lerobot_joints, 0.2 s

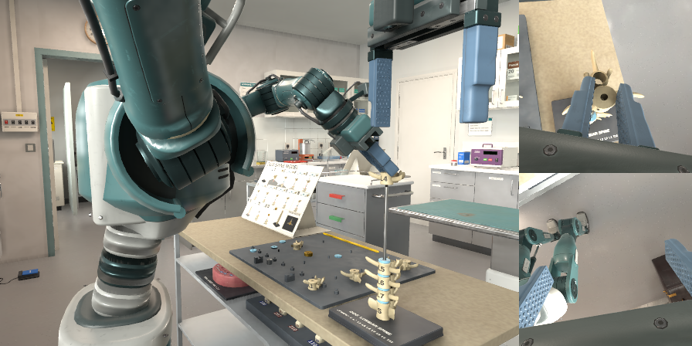R joints 29 121 2 118 -49 104 -155, 257 -384 1255, 0 0 -100, 0 -100 0, 110. L joints 111 5 -91 107 -115 86 94, 448 -89 1172, 70 -13 -71, -18 -98 0, 22. Torso joints 453. Base. Camera -1 -672 1233, 31 95 -10, 95 -31 -1
{"right_j1.pos": 28.5, "right_j2.pos": 121.1, "right_j3.pos": 2.4, "right_j4.pos": 117.7, "right_j5.pos": -48.9, "right_j6.pos": 103.9, "right_j7.pos": -154.5, "right_grip.pos": 100, "left_j1.pos": 111.3, "left_j2.pos": 4.9, "left_j3.pos": -91.3, "left_j4.pos": 106.6, "left_j5.pos": -114.6, "left_j6.pos": 86.2, "left_j7.pos": 93.7, "left_grip.pos": 20, "t1.pos": 452.9, "forward.pos": 0.0, "left.pos": 0.0, "turn_left.pos": 0.0}

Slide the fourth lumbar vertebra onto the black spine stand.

{"right_j1.pos": 28.5, "right_j2.pos": 121.1, "right_j3.pos": 2.4, "right_j4.pos": 117.7, "right_j5.pos": -48.9, "right_j6.pos": 103.9, "right_j7.pos": -154.6, "right_grip.pos": 100, "left_j1.pos": 108.3, "left_j2.pos": 4.4, "left_j3.pos": -94.5, "left_j4.pos": 108.1, "left_j5.pos": -118.7, "left_j6.pos": 85.0, "left_j7.pos": 96.7, "left_grip.pos": 17, "t1.pos": 452.8, "forward.pos": 0.0, "left.pos": 0.0, "turn_left.pos": 0.0}
